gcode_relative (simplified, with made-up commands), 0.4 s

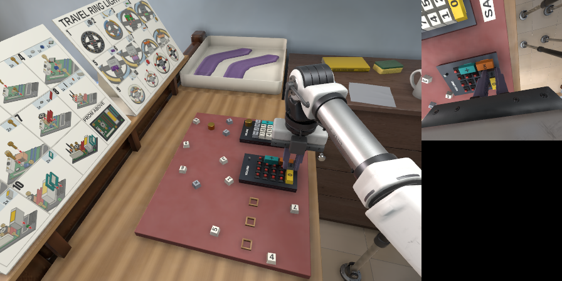R 556 23 928, 0 0 -100, -100 -2 0, 15. Camera 606 467 1387, 25 -70 -67, -96 -29 -6

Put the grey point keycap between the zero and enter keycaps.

G91 G1 X0.3 Y-0.3 Z-0.2 A-0.1 B-0.1 C0.0 S30.0
